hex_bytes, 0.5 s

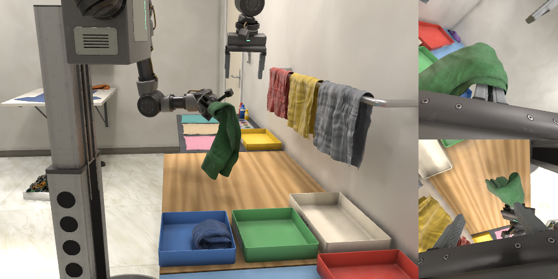R 107 105 1090, -2 98 19, -100 -2 -2, 90. L 27 229 1129, 13 -9 -99, -77 -63 -5, 4. Base. Camera 537, 0 28 96, 100 -1 0

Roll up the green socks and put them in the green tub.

8FF8608156867FE8771C280D8117D87907F5C60F86800800800
